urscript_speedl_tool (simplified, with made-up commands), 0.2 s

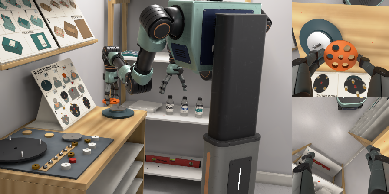R 165 486 2079, 0 100 0, -88 0 -47, 126, tips 0 -75 146, 12 74 147, -12 74 147. L -157 500 1881, 0 100 1, -24 1 -97, 76, tips 0 49 145, 12 -45 146, -12 -45 146. Base. Camera 595, 1 25 97, 100 -3 0

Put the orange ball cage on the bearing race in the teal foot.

right: speedl(in_tool([0.000, 0.000, 0.000, 0.00, 0.00, 0.00]), a=5)
right: rq_move(0)
right: set_thumb([0.000, 0.000, 0.000])
right: set_index([0.000, 0.000, 0.000])
right: set_middle([0.000, 0.000, 0.000])
left: speedl(in_tool([0.039, -0.216, 0.002, -0.06, -0.01, 0.00]), a=5)
left: rq_move(131)
left: set_thumb([0.000, 0.000, 0.000])
left: set_index([0.000, 0.000, 0.000])
left: set_middle([0.000, 0.000, 0.000])
set_base([0.000, 0.000, 0.00])
